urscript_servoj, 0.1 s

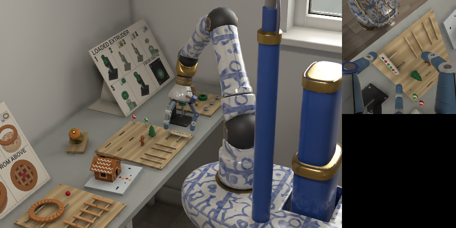R joints 51 35 10 101 14 58 -76, 414 -234 58, 4 36 -93, 90 38 19, 107, tips 0 -61 147, 53 31 147, -53 31 147. Torso joints 440. Base. Camera -475 1357 1085, 44 -76 -48, -88 -48 -4
servoj([0.8929, 0.6075, 0.1786, 1.7670, 0.2366, 1.0060, -1.3179])
rq_move(63)
set_thumb([0.000, -0.061, 0.147])
set_index([0.053, 0.031, 0.147])
set_middle([-0.053, 0.031, 0.147])
set_torso([0.440])
set_base([0.000, 0.000, 0.0000])

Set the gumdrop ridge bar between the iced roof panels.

servoj([0.8879, 0.6194, 0.1759, 1.7663, 0.2335, 0.9979, -1.3126])
rq_move(62)
set_index([0.054, 0.031, 0.147])
set_middle([-0.054, 0.031, 0.147])
